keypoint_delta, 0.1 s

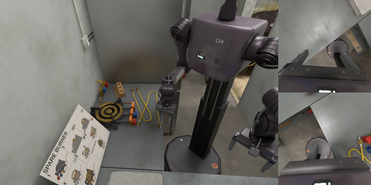R 116 766 669, -5 98 -21, -89 5 44, 44. L 386 617 337, 0 100 0, -65 0 76, 110. Base. Camera 915, -3 62 78, 100 5 0

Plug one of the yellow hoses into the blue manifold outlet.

R494528535504495490497494474 L500500500500500500500500500 B500500500
